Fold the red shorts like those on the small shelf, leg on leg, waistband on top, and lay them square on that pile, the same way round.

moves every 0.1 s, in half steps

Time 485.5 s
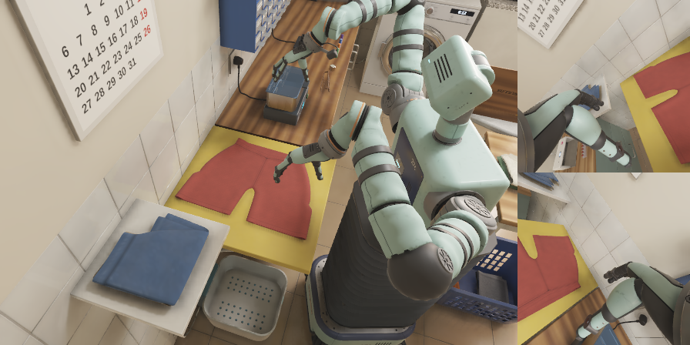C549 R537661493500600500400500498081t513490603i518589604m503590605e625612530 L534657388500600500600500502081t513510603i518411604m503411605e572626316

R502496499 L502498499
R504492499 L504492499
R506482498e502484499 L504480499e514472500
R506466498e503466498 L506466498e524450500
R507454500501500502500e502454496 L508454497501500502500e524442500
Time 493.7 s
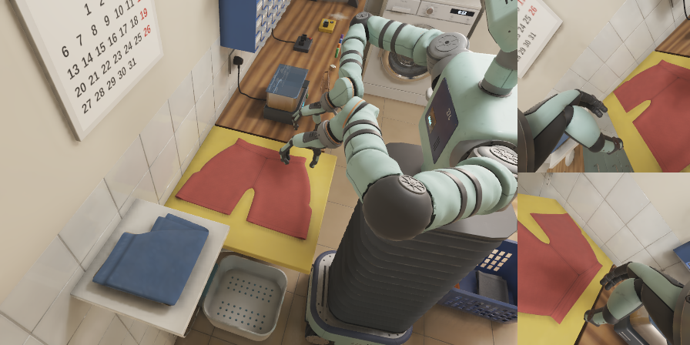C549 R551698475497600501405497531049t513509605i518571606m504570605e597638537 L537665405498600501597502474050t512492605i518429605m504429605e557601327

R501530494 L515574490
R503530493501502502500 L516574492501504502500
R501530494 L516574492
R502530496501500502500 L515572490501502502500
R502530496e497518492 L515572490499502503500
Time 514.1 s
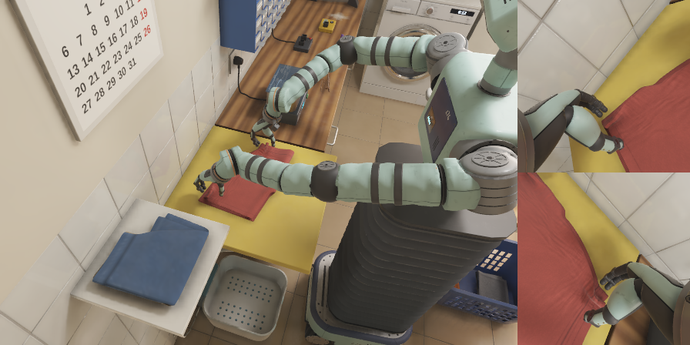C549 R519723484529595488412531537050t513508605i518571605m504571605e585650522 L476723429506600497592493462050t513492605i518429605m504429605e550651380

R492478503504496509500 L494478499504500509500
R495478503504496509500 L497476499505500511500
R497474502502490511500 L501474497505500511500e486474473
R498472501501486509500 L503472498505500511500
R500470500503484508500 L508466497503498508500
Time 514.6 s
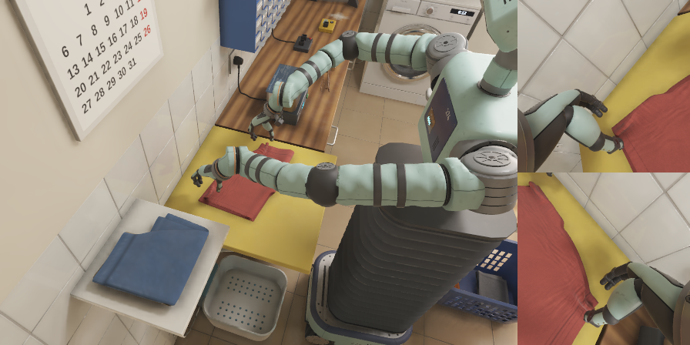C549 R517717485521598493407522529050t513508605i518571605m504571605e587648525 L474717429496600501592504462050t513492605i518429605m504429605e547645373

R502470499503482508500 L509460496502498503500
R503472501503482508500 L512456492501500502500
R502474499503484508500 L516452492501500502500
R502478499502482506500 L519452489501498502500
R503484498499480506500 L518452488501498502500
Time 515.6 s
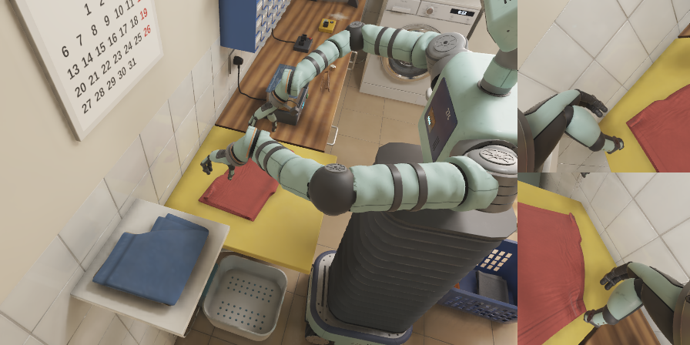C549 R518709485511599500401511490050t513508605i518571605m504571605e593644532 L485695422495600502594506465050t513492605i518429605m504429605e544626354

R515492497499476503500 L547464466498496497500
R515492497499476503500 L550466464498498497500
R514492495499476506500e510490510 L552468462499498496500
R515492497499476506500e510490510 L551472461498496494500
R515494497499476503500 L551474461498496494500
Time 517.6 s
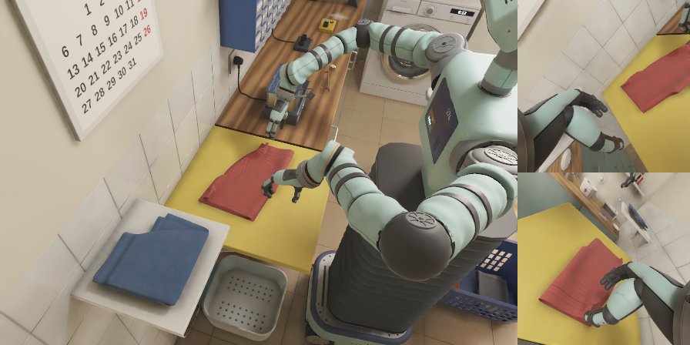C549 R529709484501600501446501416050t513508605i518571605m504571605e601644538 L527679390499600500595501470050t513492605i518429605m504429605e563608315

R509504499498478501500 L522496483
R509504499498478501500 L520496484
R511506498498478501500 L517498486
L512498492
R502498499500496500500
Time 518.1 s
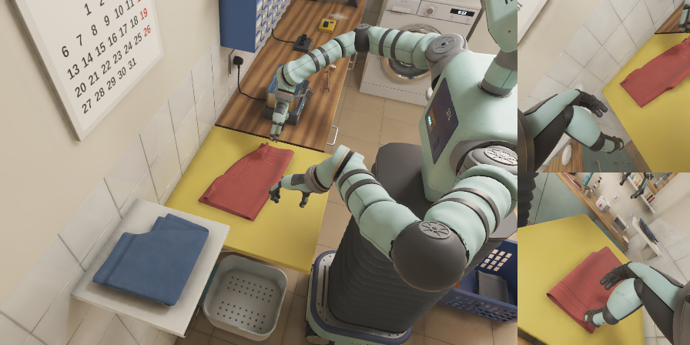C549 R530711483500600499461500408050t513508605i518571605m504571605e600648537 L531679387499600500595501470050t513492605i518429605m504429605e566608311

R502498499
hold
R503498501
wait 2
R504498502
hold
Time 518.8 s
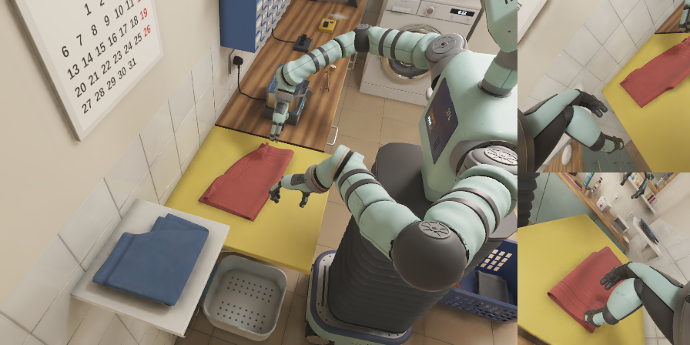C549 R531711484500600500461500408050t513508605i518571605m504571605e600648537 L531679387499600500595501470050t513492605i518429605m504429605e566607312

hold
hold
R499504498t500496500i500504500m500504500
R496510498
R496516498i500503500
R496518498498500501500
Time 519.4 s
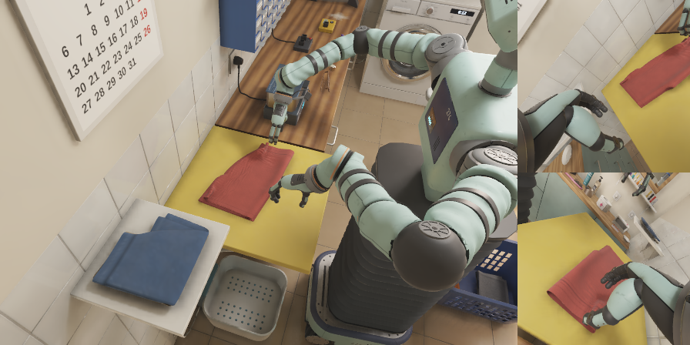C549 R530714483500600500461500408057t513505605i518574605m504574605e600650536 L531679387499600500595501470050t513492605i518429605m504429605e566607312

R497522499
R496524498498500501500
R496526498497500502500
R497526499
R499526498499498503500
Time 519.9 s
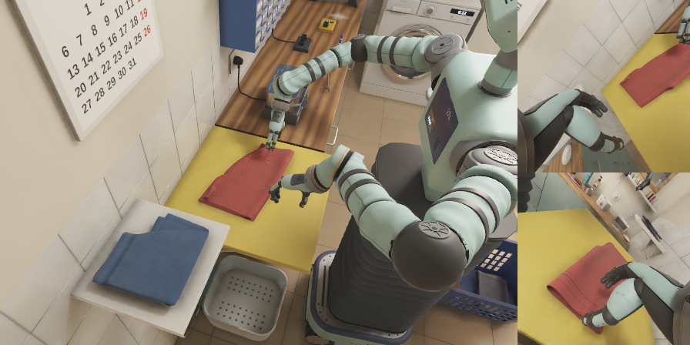C549 R528721483499600497461497408058t513504605i518575605m504575605e599655533 L531679387499600500595501470050t513492605i518429605m504429605e566607312

R500526500
R500524500498500501500
R500522500
R502518499498500501500
R502512499
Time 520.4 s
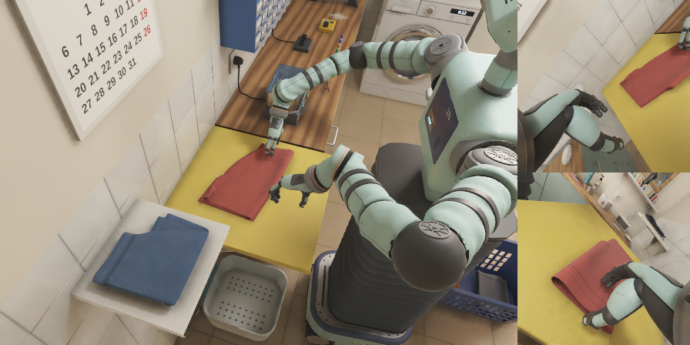C549 R528728483498600496462496408058t513504605i518575605m504575605e599661530 L531679387499600500595501470050t513492605i518429605m504429605e566607312

R503506501
R502500499
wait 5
R502496499
hold
hold
hold
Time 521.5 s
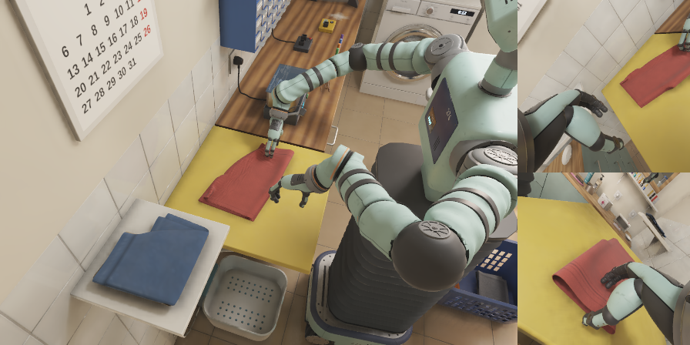C549 R527729483498600496462495408058t513504605i518575605m504575605e599661530 L531679387499600500595501470050t513492605i518429605m504429605e566607312

R502500499
R502502499
R503504501
R503504501
R502504499
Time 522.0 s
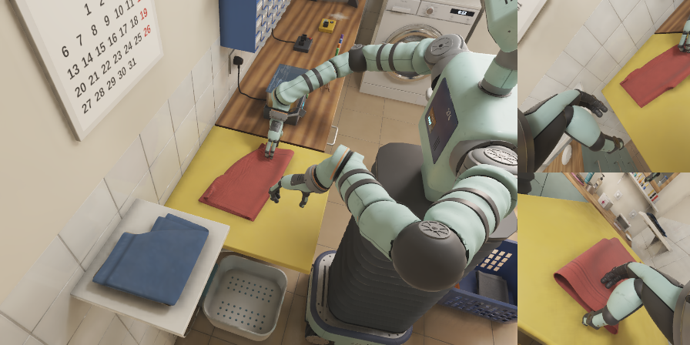C549 R527731483498600496462495408058t513504605i518575605m504575605e599662529 L531679387499600500595501470050t513492605i518429605m504429605e566607312

R502502499
R503502501
R503504501
R502504499
R502506499
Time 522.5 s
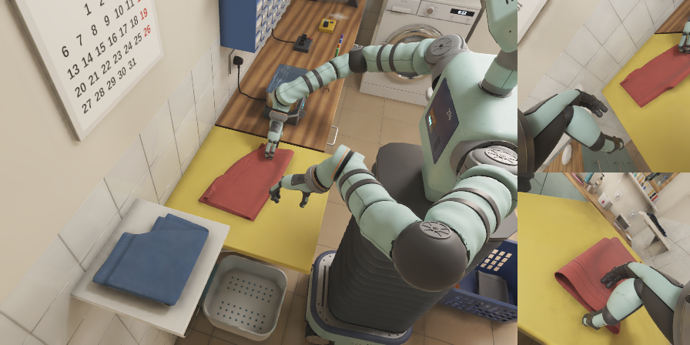C549 R527732483498600495462495408058t512504605i518574605m504574605e599663529 L531679387499600500595501470050t513492605i518429605m504429605e566607312

R503504501
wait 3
Rt500503500i500498500m500497500
Rt500505500i500495500m500495500
hold
Rt500505500i500495500m500495500
Rt500505500i500495500m500495500
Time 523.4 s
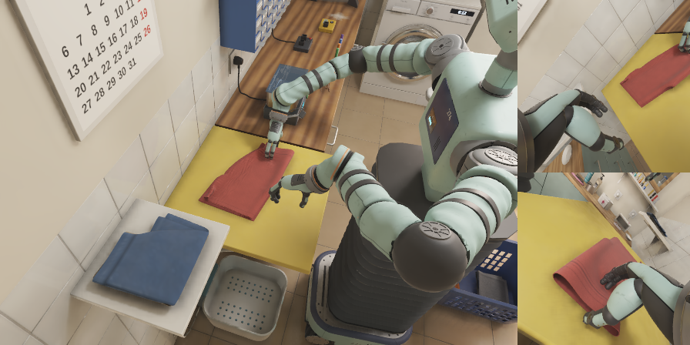C549 R527732482498600495462495408051t512507604i518571605m504570605e599663529 L531679387499600500595501470050t513492605i518429605m504429605e566607312

Rt500505500i500495500
Rt500505500i500495500m500495500
Rt500505500i500495500
Rt500505500i500495500m500495500
Rt500505500i500495500
Rt500505500i500495500m500495500
Ri500495500
Rt500504500i500495500m500496500
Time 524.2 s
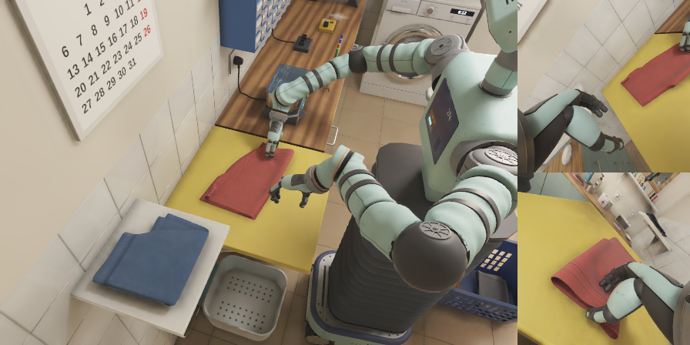C549 R527732482498600495462495408041t512513605i518566606m503565605e599663529 L531679387499600500595501470050t513492605i518429605m504429605e566607312

Rt500504500i500494500m500496500
Rt500505500m500496501
R502504503t500505500i500494500m500496501
Rt500505500i500494500m500495500
Rt500505500i500493500m500494500
R504504502t500505500i500492500m500494500
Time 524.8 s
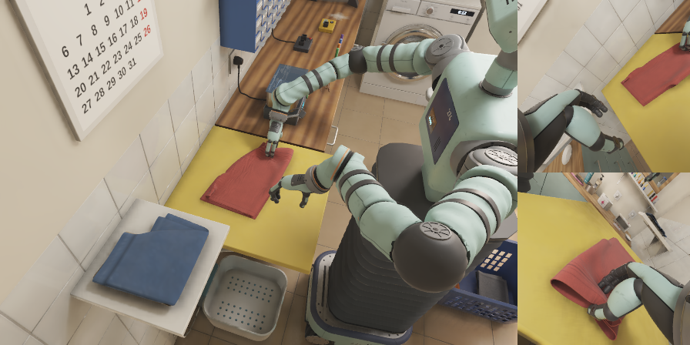C549 R527731482498600495462495408031t513518605i518562606m504561606e599663529 L531679387499600500595501470050t513492605i518429605m504429605e566607312

Rt500506499i500492499m500494499
Rt500506500i500490499m500494500
Rt500506500i500496499m500494500
Rm500495500
Rt500506499m500494499
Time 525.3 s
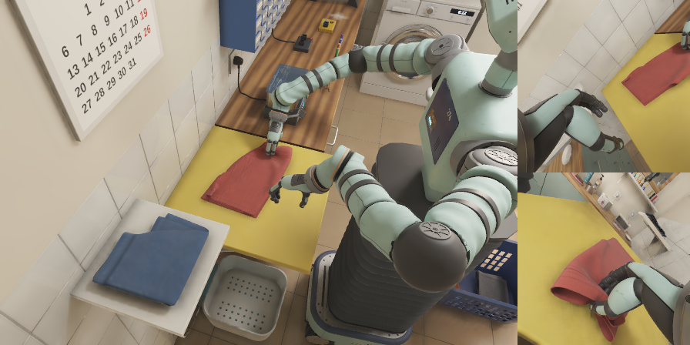C549 R527731482498600495462495408018t512524605i518556606m504555606e599663529 L531679387499600500595501470050t513492605i518429605m504429605e566607312

R503504505t500506500m500499500
Rt500506500
Rt500505500
Rt500507500
Rt500507500
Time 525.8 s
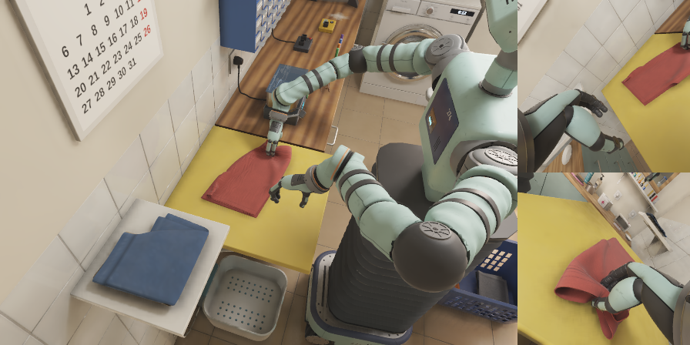C549 R527731482498600495462495408013t512530605i518556606m504554606e599663529 L531679387499600500595501470050t513492605i518429605m504429605e566607312

Rt500508500
Rt501510499
Rt502519493i499489497m500493498
Rt504535483i499478492m500486495
Rt507543472i499471486m501482492
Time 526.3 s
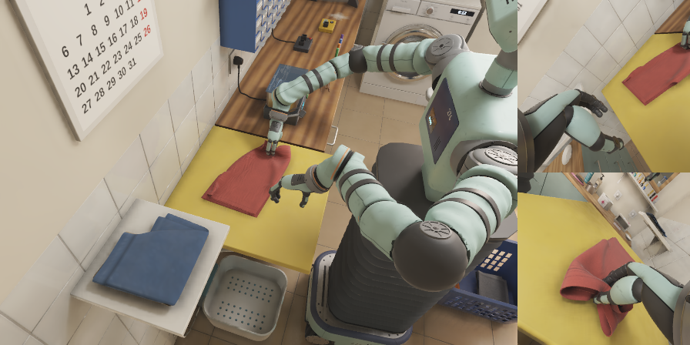C549 R527731483498600495462495408005t512536605i518553605m503553605e599663529 L531679387499600500595501470050t513492605i518429605m504429605e566607312

Rt507542473i499473487
hold
hold
R506502501
hold
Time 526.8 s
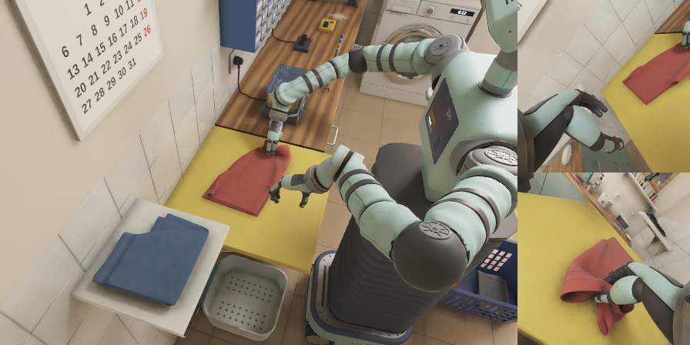C549 R527731483498600495462495408002t512537605i517551605m505552605e599663529 L531679387499600500595501470050t513492605i518429605m504429605e566607312

R503504501
hold
hold
hold
hold
hold
hold
hold
R504506499
hold
R504504502
hold
hold
hold
hold
hold
hold
hold
hold
Ri499476488
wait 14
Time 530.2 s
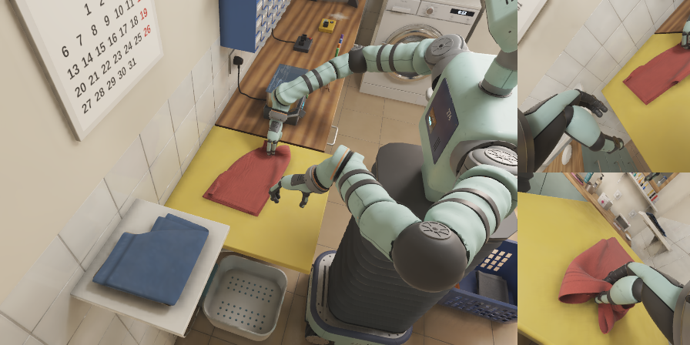C549 R527731483498600495462495408001t510537605i518550604m506552605e599663529 L531679387499600500595501470050t513492605i518429605m504429605e566607312

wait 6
R502496499500500500500
R502492496502500499500
R502486492
R499476488503500498500
R497470485
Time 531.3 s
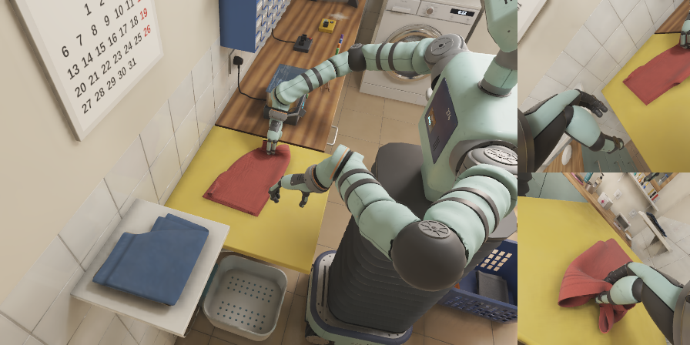C549 R527729481499600497462497408000t510538605i518549604m506552605e598661529 L531679387499600500595501470050t513492605i518429605m504429605e566607312

R495464482504500499500
R494462480504500499500
R493460476503500498500
R492460474505498497500
R492462474505498497500m498484493
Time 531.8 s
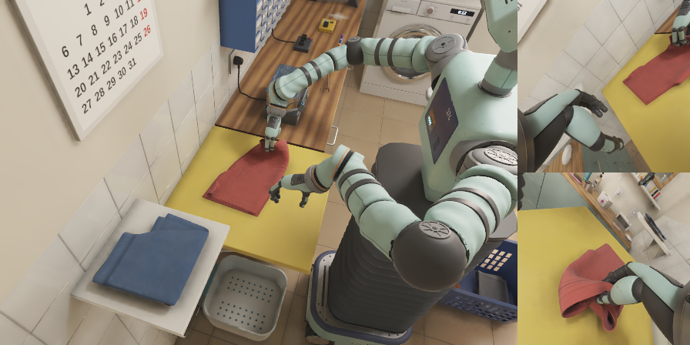C549 R524719475500600501462501408000t507538604i518548604m506553605e593654529 L531679387499600500595501470050t513492605i518429605m504429605e566607312

R490462471503500498500
R490464468506500498500
R490466468506500498500
R488468467506500498500
R488468465508500497500
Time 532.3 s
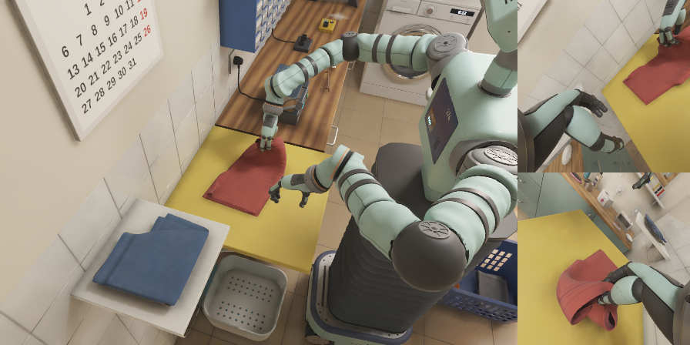C549 R521710467502600506462507408000t505539604i518547604m503554606e587648524 L531679387499600500595501470050t513492605i518429605m504429605e566607311

R489470466508500497500
R489474466505500497500
R488476467505500497500
R488478467506500498500
R490480471506500498500
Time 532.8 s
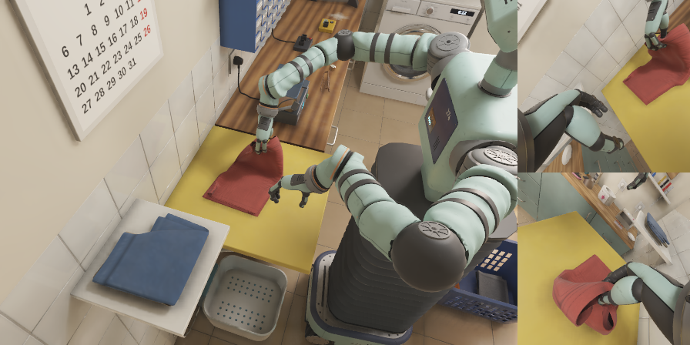C549 R518704459506599512462513408000t505539604i518547604m503554606e579643516 L531679387499600500595501470050t513492605i518429605m504429605e566607311

R492482474504500499500
R493486476504500499500e482484474
R495490482
R498492489
hold
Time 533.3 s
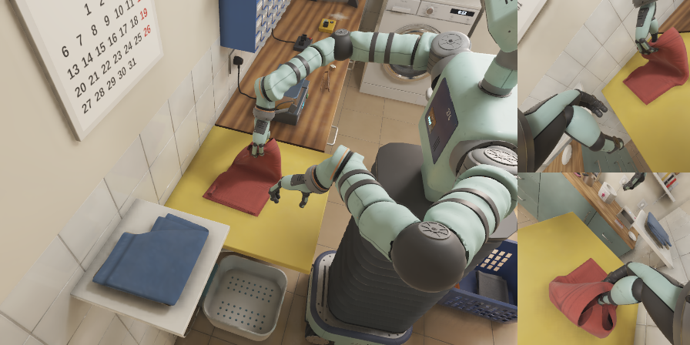C549 R515701452507599516462517409000t505539604i518547604m503554606e575640511 L531679387499600500595501470050t513492605i518429605m504429605e566607312

R503496501
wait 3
R503496501
L503496501
Re497504499 Le500506500
Re496506501 Le502510499
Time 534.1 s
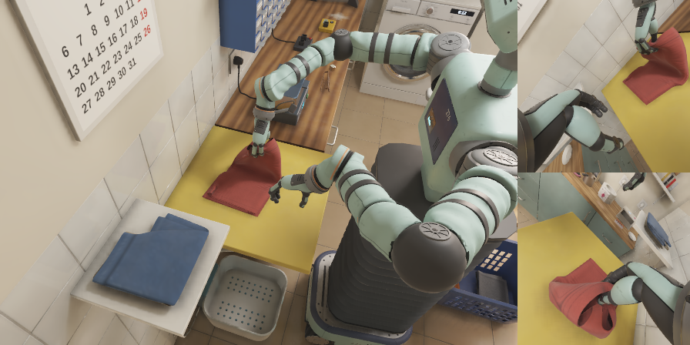C549 R515701452507599516463517409000t505539604i518547604m503554606e575640511 L531679387499600500595500470050t513492605i518429605m504429605e566608311

R503496501502500499500e495510503 Le503512498
Re495512506 L501494502e506512498
R501494502e496514508 Le506514498
R503492501e496512508 L504492502e507516496
Re496512508 L504492502e507518496
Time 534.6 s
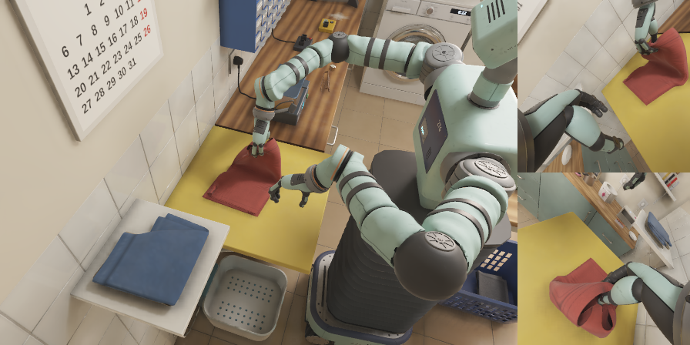C549 R515701452507598517463518409000t505539604i518547604m503554606e574643513 L531679387499600500595501470050t513492605i518429605m504429605e568611310

Re494518509 Le507522496
Re494518509 Le507524496
Re494518509 Le507526496
Re493518507 Le507526496
Re491518508 Le505528497
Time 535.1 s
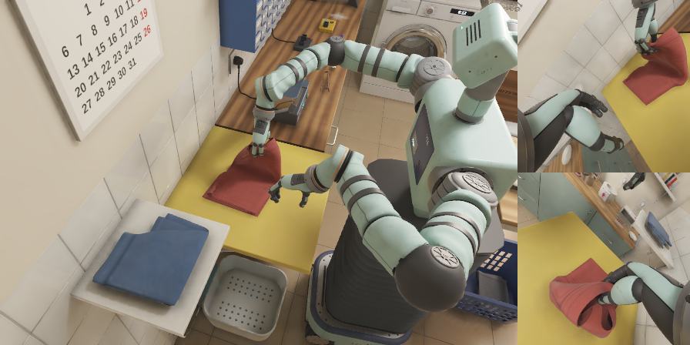C549 R515701452507598517463518409000t505539604i518547604m503554606e572648516 L531679387499600500595501470050t513492605i518429605m504429605e570618309

Re491520508 Le505530497
Re491522508 Le502532496
Re491520508 Le501532497
Re492518506 Le501532497
Re492518506 L503498501e499530498
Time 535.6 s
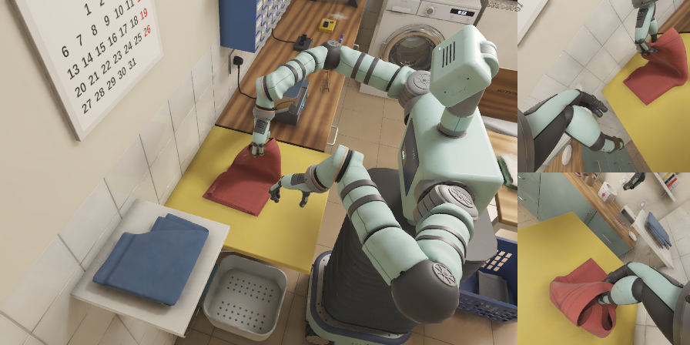C549 R515700452507598516463518409000t505539604i518547604m503554606e570653518 L531679387499600500595501470050t513492605i518429605m504429605e572627307

Re492518506 Le498526501
R503498501e493516504 Le498524501
Re494514502 L503498501e496522501
Re494512502 Le496518501
R503498501 L503500501
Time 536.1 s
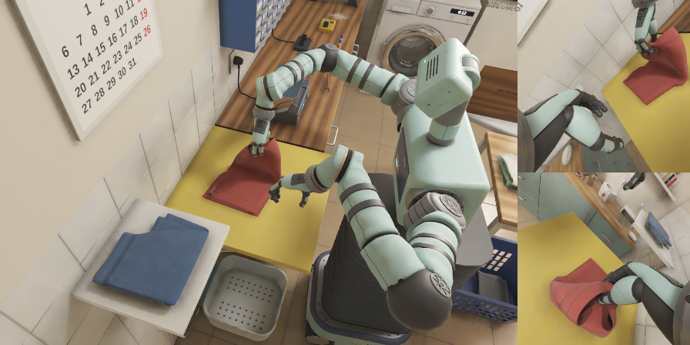C549 R515701452507598517463518409000t505539604i518547604m503554606e569657520 L531679387499600500595501470050t513492605i518429605m504429605e572633307

Re496510501 Le494512502
hold
hold
hold
hold
hold
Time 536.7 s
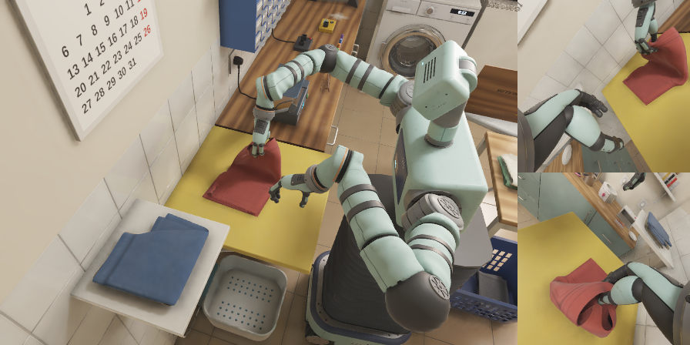C549 R515701452507598516463518409000t505539604i518547604m503554606e568658520 L531679387499600500595501470050t513492605i518429605m504429605e572635307

hold
R498502494
R494504485502500499500
R493504478504500499500
R492504474504500499500
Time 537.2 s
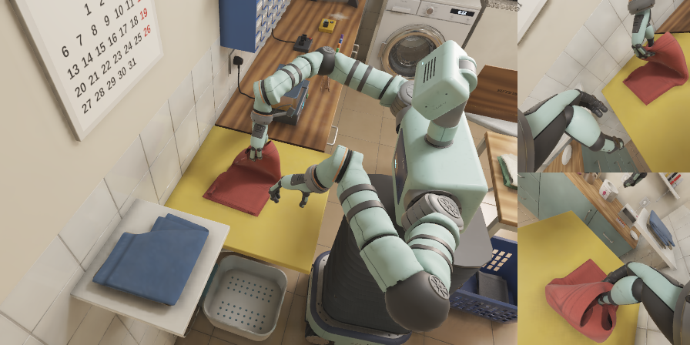C549 R513702448508598518463520409000t505539604i518547604m503554606e566658516 L531679387499600500595501470050t513492605i518429605m504429605e572635307

R490506471504500499500
R489508469506500498500
R489510469506500498500
R489512469506500498500
R488514467506500498500
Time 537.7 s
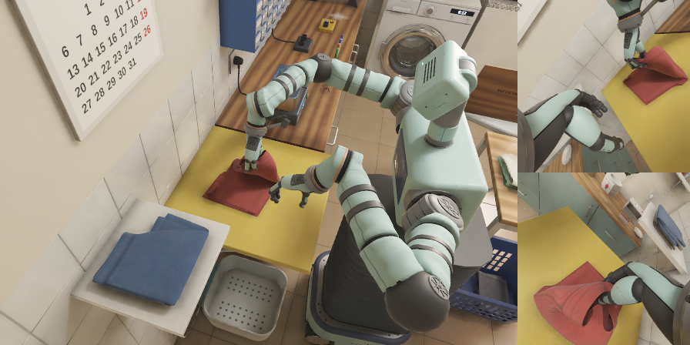C549 R510705439510597524463526411000t505539604i518547604m503554606e561658506 L531679387499600500595501470050t513492605i518429605m504429605e572635307

R489516466506500498500
R489516466506500498500
R489516469506500498500
R489518469506500498500
R490522471506500498500
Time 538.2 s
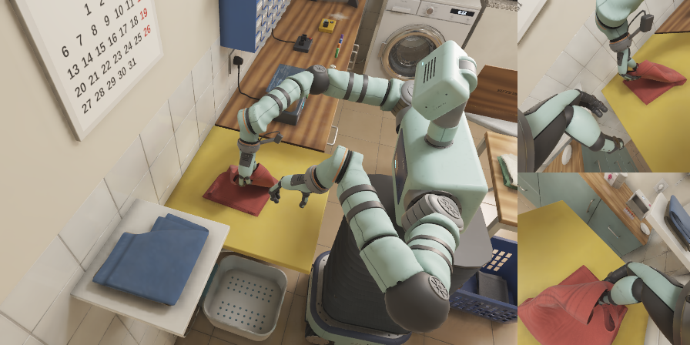C549 R506711430513595530464533412000t505539604i518547604m503554606e557660493 L531679387499600500595501470050t513492605i518429605m504429605e572635307

R491524472506500498500
R491524472506500498500
R492524474507500500500
R493524476507500500500
R494524480506500498500
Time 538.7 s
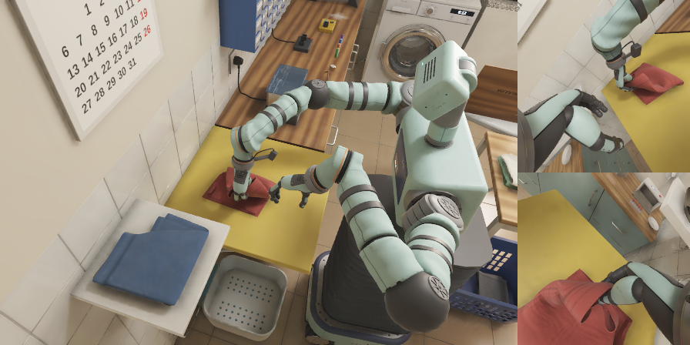C549 R503718423515592536465539415000t505539604i518546604m503554606e556664479 L531679387499600500595501470050t513492605i518429605m504429605e572635307

R495524482504500499500
R496524483504500499500
R497520485504500499500
R497518488504500499500
R499514491
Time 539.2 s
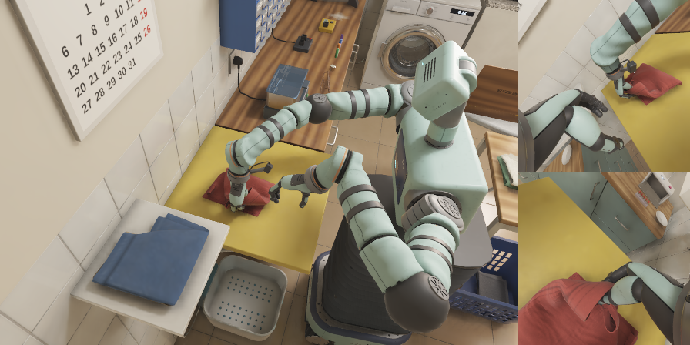C549 R501725418517590540466543417000t505539604i518546604m502554606e556669467 L531679387499600500595501470050t513492605i518429605m504429605e571634307

R501506494
hold
hold
hold
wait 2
R505496504
